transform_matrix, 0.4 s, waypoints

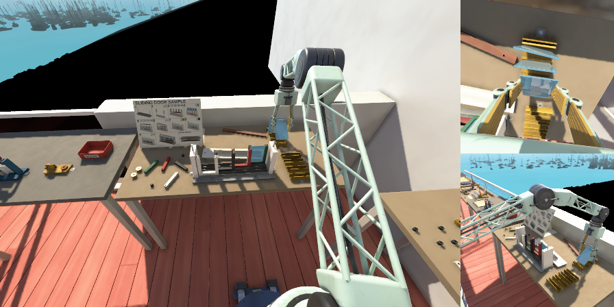R 995 -196 100, -23 -1 -97, 1 -100 1, 82. Base. Camera 62 205 783, 72 -5 -69, -7 -100 0
matrix: 0.973 0.006 -0.232 0.995 0.004 -1.000 -0.008 -0.196 -0.232 0.007 -0.973 0.100; gripper: 0.082
base: 0.000 0.000 0.000

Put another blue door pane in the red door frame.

matrix: 1.000 0.008 -0.003 0.849 0.008 -1.000 -0.001 -0.215 -0.003 0.001 -1.000 0.132; gripper: 0.073
